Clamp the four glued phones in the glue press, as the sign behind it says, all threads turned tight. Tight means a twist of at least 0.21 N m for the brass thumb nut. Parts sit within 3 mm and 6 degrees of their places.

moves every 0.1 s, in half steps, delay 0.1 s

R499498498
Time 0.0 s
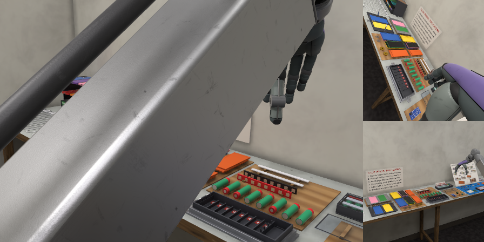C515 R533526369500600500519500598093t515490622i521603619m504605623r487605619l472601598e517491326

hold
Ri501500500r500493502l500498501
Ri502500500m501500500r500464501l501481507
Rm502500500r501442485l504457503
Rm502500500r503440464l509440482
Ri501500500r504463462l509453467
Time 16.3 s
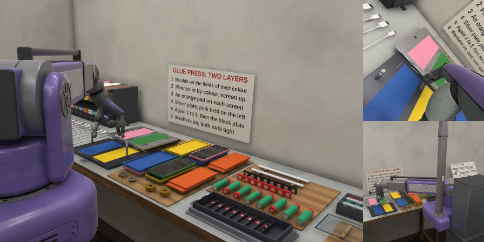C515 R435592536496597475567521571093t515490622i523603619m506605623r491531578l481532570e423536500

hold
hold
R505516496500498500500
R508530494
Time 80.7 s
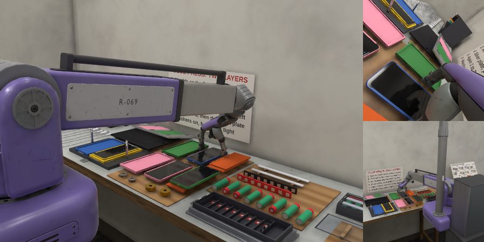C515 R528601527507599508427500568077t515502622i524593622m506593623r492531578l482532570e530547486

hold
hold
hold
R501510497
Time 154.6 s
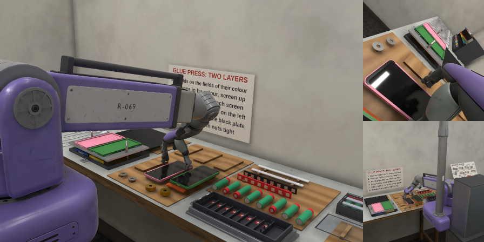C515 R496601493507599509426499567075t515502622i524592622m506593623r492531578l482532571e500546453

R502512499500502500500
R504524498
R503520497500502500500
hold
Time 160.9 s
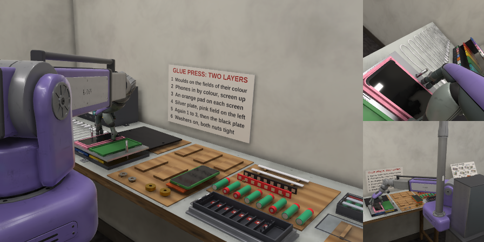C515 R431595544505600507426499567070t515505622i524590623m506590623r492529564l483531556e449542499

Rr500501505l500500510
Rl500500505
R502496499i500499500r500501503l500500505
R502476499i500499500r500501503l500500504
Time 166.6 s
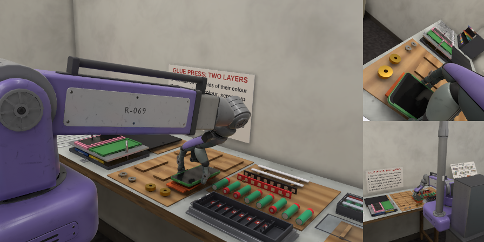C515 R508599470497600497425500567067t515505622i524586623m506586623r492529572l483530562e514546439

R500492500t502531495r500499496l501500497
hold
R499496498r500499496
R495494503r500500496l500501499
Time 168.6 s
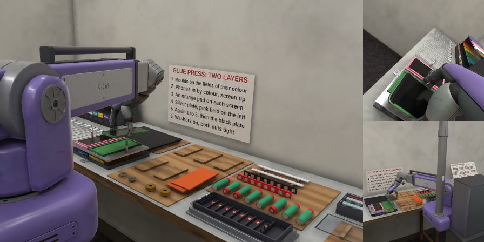C515 R448582515495600493427501568066t514505622i524586623m506587623r492528565l483531557e468531476

R455548532
R482566513501500502500
R498552501t503530495m499485498r500501498
hold
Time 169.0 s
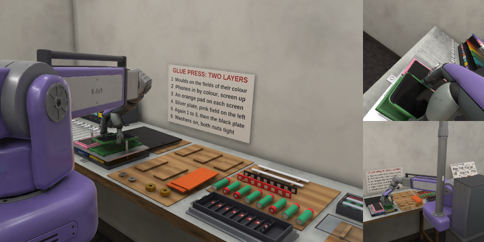C515 R440592521494600493427500568066t514505622i524586623m506587623r492528565l483531557e461538483

hold
hold
R501504497
R501510497501502497500
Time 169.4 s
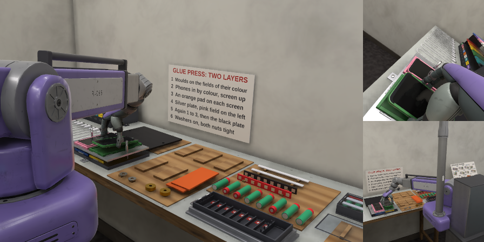C515 R440593521494600493427500568066t515505623i524587623m506587623r493529564l483531557e461541483

hold
hold
hold
R501498497t501523497i499487500m500489499l501500500
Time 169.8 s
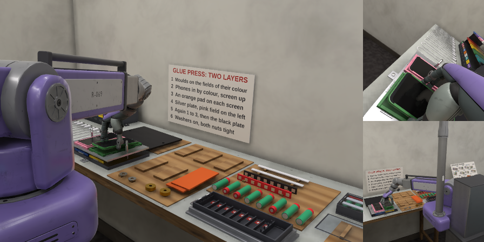C515 R441595520495600493428501569066t515505623i524587623m506587623r493529564l483531557e460542483

Rt500508500i500496500m500496500r500500499l501500500
Rt500499500i500501500m500501500r500500501l500500501
Rr499500500l500500501
Rt500499500r500500499
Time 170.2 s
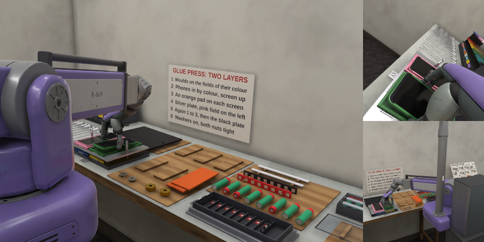C515 R441595520495600494428501569070t515504623i524588623m506588623r493529565l483531557e460542483

Ri500501500m500501500r500500499
Rt500498500i500503500m500503500r500500501l500500501
Rt500496500i500506499m500506500r499501506l500499505
Rl500499507
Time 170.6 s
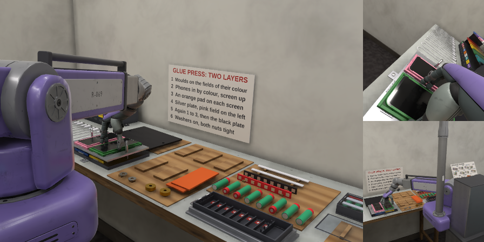C515 R441595520495600494428501569073t515502623i524591623m506590623r493529566l483531558e460542483

Rt500498499l500501507
Rr500501503l500501504
Rm500501500r500501503l500501503
R500494500r500501503
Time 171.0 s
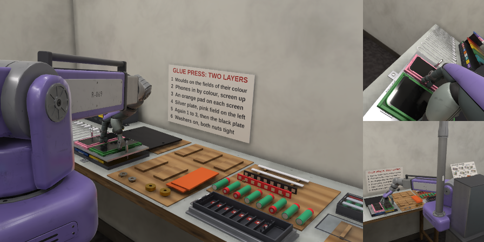C515 R441595520495600494428501569079t515500622i524594622m506594623r492530573l482531564e460542483

R500474500r499501503l500501502
R501458497r499501503l500501502
R501464497l500501502
Rr500500502l500501502
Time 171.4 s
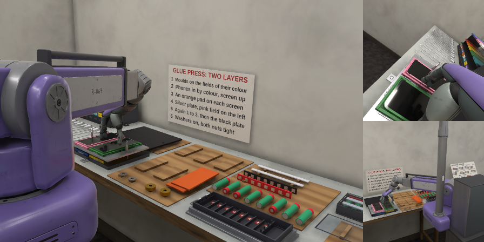C515 R441590520495600494428501569080t515500622i524594622m506595623r491531576l482532567e460538483

Rl500501502
hold
R501498497l500500502
R510478493t500503501i499497501m500497500l500500502
R524442485t500504501i499498501m500498500
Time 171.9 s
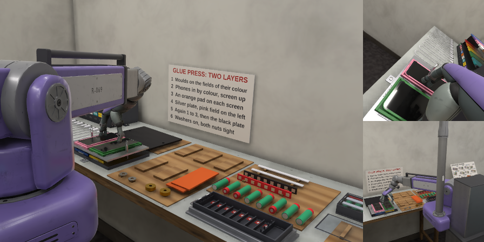C515 R441589520495600494428501569080t515500622i524594622m506595623r491531578l482533569e460537483

R548438471502500499500t500513500i499494501m500494500r500499497l501499499
R576472456504500498500t500501500i500499500m500498500r500500499l500500501
R596508445505498497500t500503500i500497501m500497500l500500501
R603524441505498496500t500496500i500501500m500501500
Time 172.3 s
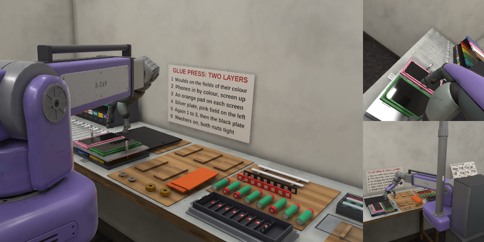C515 R449580516495600495428500569067t515508622i523589623m506590623r491531577l482532569e467530477

R603526441505498496500
R603526441505500496500
R603524441505500496500
R603524441504500494500
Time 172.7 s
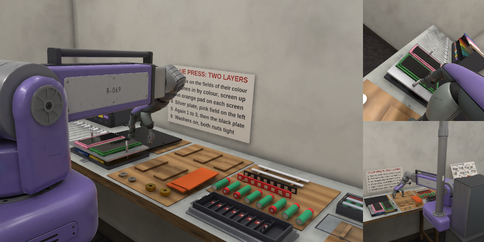C515 R470586504497600499427499569071t515505622i523590623m506591623r491531578l482532570e483534466

R603526441504498494500
R603526441504498494500
R603526441505500496500
R603524441505500496500
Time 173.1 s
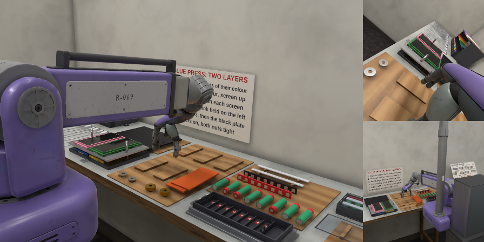C515 R491591493500600502427499568072t515504622i523590623m506591623r491531578l482532570e498538456

R597530444504498494500
R590540447502498495500
R565536463
R534520482501500497500
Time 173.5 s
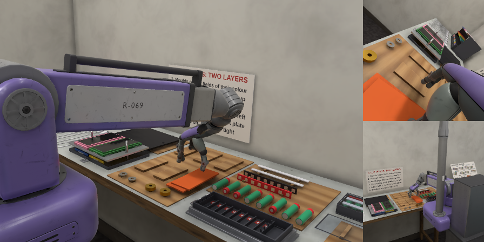C515 R510597482503600506426498568072t515504622i523590623m506591623r491531578l482532570e514544446

hold
hold
R499498498
Rt500499500i500502500m500501500
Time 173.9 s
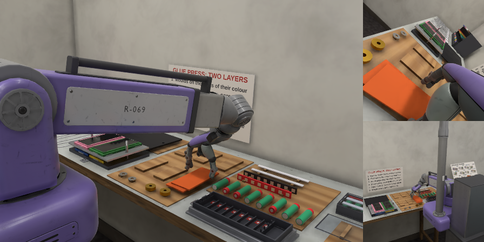C515 R514600480504600506426499568072t515504622i523590623m506591623r491531578l482532570e517546444

R501500497500494500500t500498500
R505504496500490500500m500501500
R505512496
R501518497
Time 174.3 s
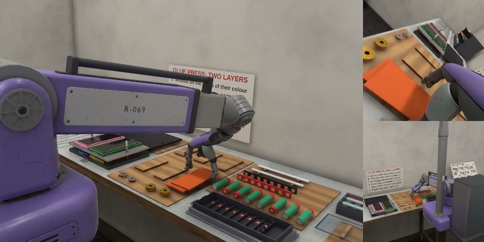C515 R515601479504600506424499564075t515502622i523592622m506592623r491531578l482532570e518546445

R499514498
hold
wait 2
Rt500504500i500497501m500497500
Rt500506500i500495501m500495500
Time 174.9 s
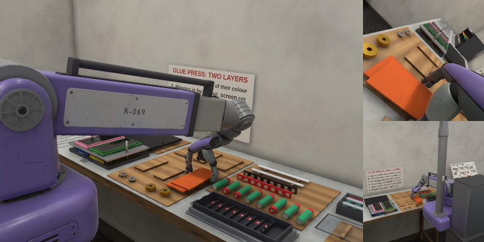C515 R515603479504600506423499564075t515502622i523592622m506592623r491531578l482532570e518548445

hold
Ri500497500m500495500
Rt500502500m500495500
Rt500497500i500497500m500495500
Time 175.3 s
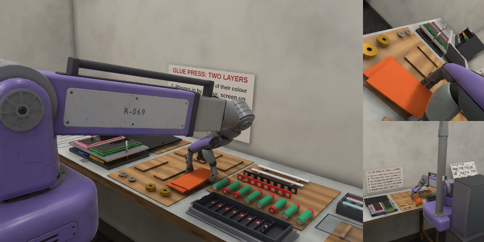C515 R515603479503600506423499564065t515507622i523587623m506587623r491531578l482532570e518548445

Ri500495500m500501500
Ri500494500
Ri500499500
Rt500507499m500496499l501500500
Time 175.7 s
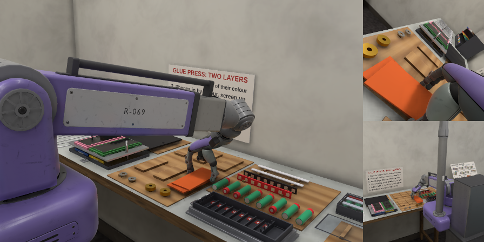C515 R515603479504600506423499564066t515504622i523583623m506587623r491531578l482532570e518548445

Rt501513499i500498500m500493499r500499496l501500497
Rt501513499i500495500m500493499l502499496
Ri500492500m500492499r500499496
Rr500499496l502500496
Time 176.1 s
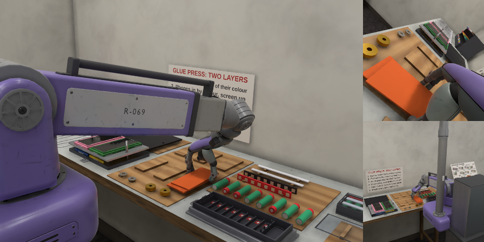C515 R515603479504600506423499564062t515508622i524585623m506585623r491531575l483531567e518548445

R499490498r500499496l501499496
R500478500t500511499r500499496l501499496
R500476500r500499496l501499496
R501484497r500499496
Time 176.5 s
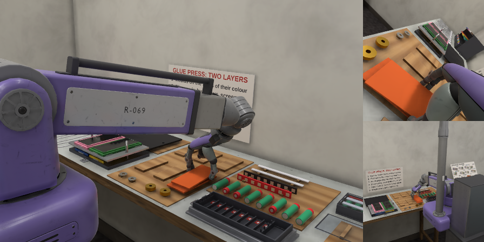C515 R515601479504600506423499564062t515508622i524584623m506584623r492529571l483530562e518547445

Rr500499496l501500498
Rr500499496l500501498
R500498500
Rr500500496l500501499
hold
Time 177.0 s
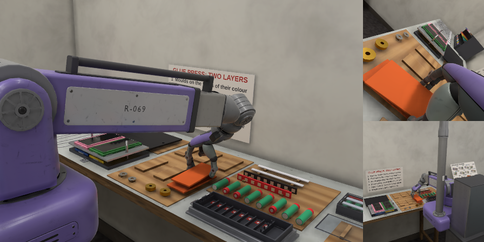C515 R515600479503600506423499564062t515508622i524584623m506584623r492528567l483531557e518545445

hold
R500500500
hold
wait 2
R486462509
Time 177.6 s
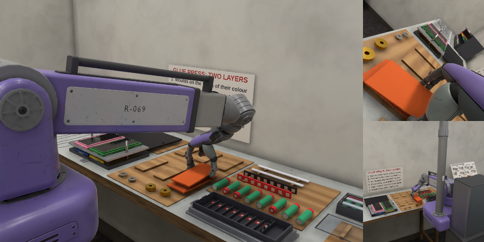C515 R515600480504600506423499564062t515508622i524584623m506584623r492528565l483531557e518546445

R468432521
R442438540
R423466558498500501500
R414484566498502501500
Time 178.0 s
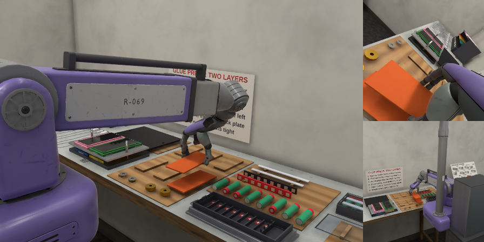C515 R509591484504600506423499564062t515508622i524584623m506584623r492528565l483531557e513538448

R410488568
R409488566501502502500
R409488566501502502500
R412490567
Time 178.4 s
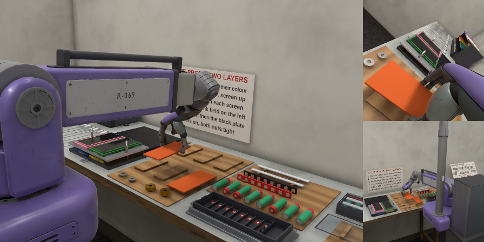C515 R491588498504600504424500565062t515508622i524584623m506584623r492528565l483531557e498536460

R412490567501502502500
R411490565
R411488565501502502500
R412488567501502502500
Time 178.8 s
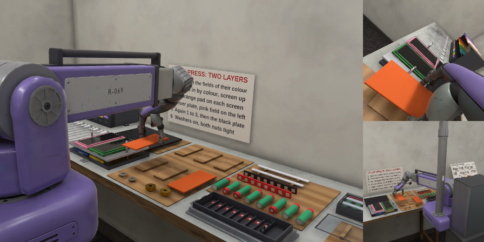C515 R473586511503600504425500566062t515508622i524584623m506584623r492528565l483531557e484534471

R412488567501502502500
R412490567501502502500
R412490567501502502500
R410488568501502502500
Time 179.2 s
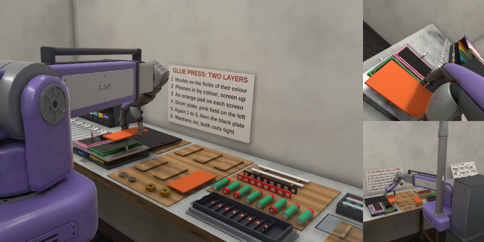C515 R456584525503600503426500567062t515508622i524584623m506584623r492528565l483531557e470532483

R412490567
R415502564501502502500
R425518557
R449546537
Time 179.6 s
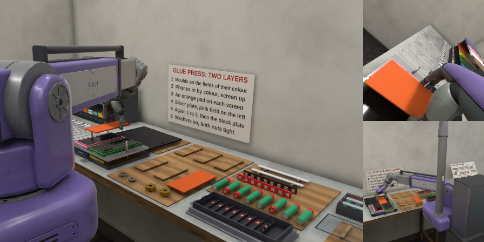C515 R438583539503600503427500568062t515508622i524584623m506584623r492528565l483531557e456532496

R477566517
R495552504
R500522500
hold
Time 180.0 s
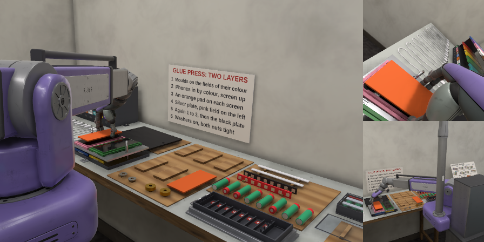C515 R431594544502600503427500568062t515508622i524584623m506584623r492528565l483531557e450541501

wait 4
R501496497
hold
hold
R501498497
hold
hold
R501500497500502500500
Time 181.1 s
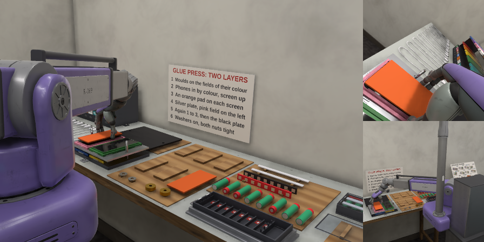C515 R431594544502600503427499568062t515508622i524584623m506584623r492528565l483531557e450541501

R501502497
R501502497
R501500497502500499500
hold
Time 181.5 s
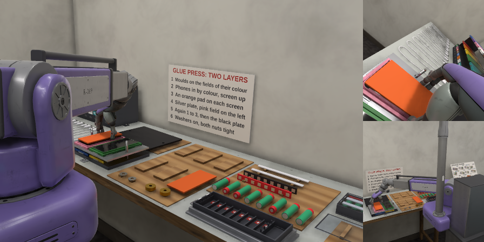C515 R431595544502600503427499569062t515508622i524584623m506584623r492528565l483531557e450541501

hold
Rt499508499i499494500m501495499
Rt500503500i500498500m500498500r500500499
Rt500499500i500501500m499500500r500500499
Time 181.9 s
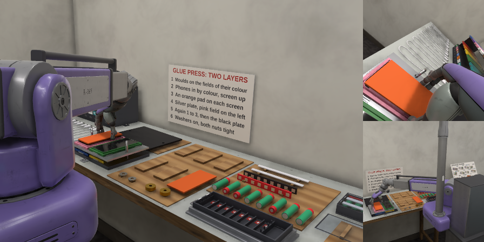C515 R431595544502600504427499569062t515508622i524584623m507585623r492528565l483531557e450542500

Rm499501500r499500500
Rt500499500i500501500m500501500r499500500
Rt500499500i500501500m500501500r500500499
Rt500497500i500503500m500503500r500500499
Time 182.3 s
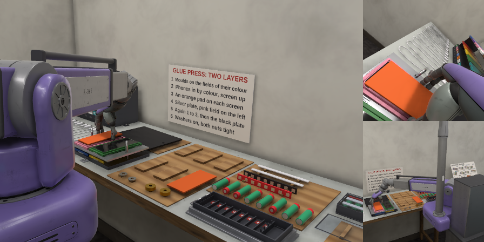C515 R431595544502600504427499569065t515506623i524586623m506586623r491528566l483531557e450542500

Rt500495499i500507499m500505500r500500503l500500504
Rt500498499i500505499r500501506l499500505
Ri500503500r500501506l499501509
R502494499t500501500l500500505
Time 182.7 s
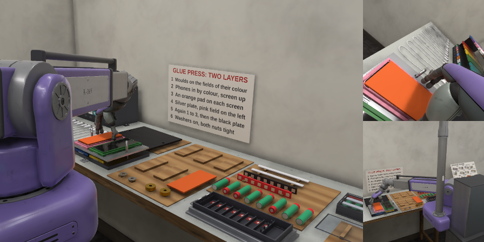C515 R431595544502600504427499569074t515502622i524592622m506591623r492529570l482531561e450542500

R501474497r500501503l500501504
R501458497i500499500r500501503l500501503
R499464498r500501503
Rr500501503l500501502
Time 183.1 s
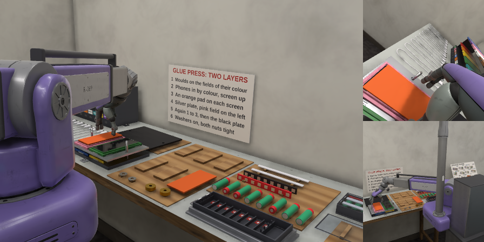C515 R431589544502600504427499569073t515503622i524591622m506591623r492530575l482532566e450538500

Rl500501502
R501498497r500501502l500500504
Rl500500503
R508478490t500501500l500500501
R524446476l500500501
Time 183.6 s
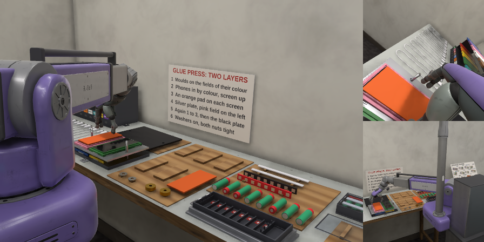C515 R431589544502600504427499569073t515503622i524591622m506591623r492531578l482532570e450537500

R545440455
R566470434499500503500
R579500419
R586512414
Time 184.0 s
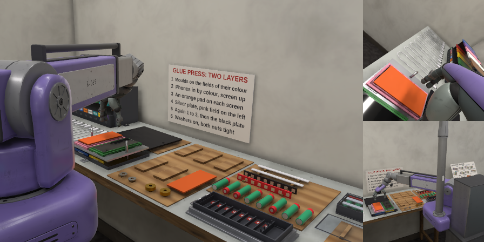C515 R439580536502600504427499569072t515504622i524591622m506591623r492531578l482532571e457530492

R586514414
R586514414498498501500
R586514414
R586514414
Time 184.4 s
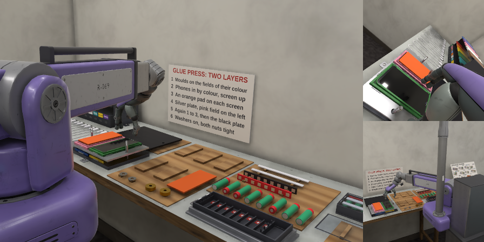C515 R456583519501600504427498569072t515504622i524591622m506591623r492531578l482532571e471532477

R586514414496500500500
R586514414
R586514414
R586514414
